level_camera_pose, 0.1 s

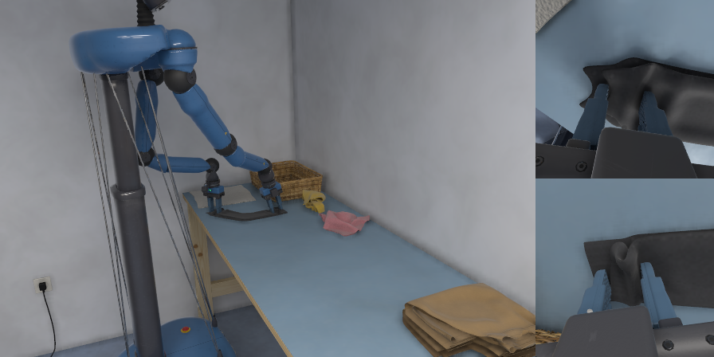R 3 766 2148, 21 97 10, -88 24 -41, 35. L -295 771 2181, 0 100 0, 85 0 -52, 35. Base. Camera 788, -1 28 96, 100 5 0
R501692787521597510412524459035 L426693795500600500585500448035 B500500500

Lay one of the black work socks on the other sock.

R502692787521597510412524459042 L425693796500600500585500448042
